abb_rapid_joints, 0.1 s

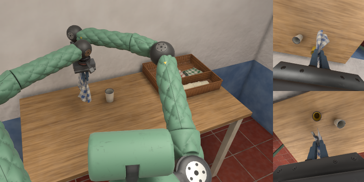R joints 116 23 -114 69 -57 92 46, 926 -125 279, -14 2 -99, -12 -99 0, 10. L joints 108 15 -93 87 98 -89 65, 816 -115 278, 17 -1 -98, 11 99 0, 8. Torso joints 538. Base. Camera -196 152 1019, 67 -40 -63, -49 -87 4
T_ROB_R: MoveAbsJ [116.5,23.0,-114.2,68.5,-57.3,92.4,46.5], vmax, fine, tool0;
T_ROB_R: g_MoveTo 10.1;
T_ROB_L: MoveAbsJ [108.3,15.3,-92.7,86.9,97.8,-89.0,65.3], vmax, fine, tool0;
T_ROB_L: g_MoveTo 7.9;
Set_torso [537.8];
Set_base [0.0,0.0,0.0];

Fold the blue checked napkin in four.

T_ROB_R: g_MoveTo 5.6;
T_ROB_L: MoveAbsJ [108.3,15.2,-92.7,86.9,97.8,-89.0,65.3], vmax, fine, tool0;
T_ROB_L: g_MoveTo 4.7;
Set_base [2.6,-45.7,0.1];
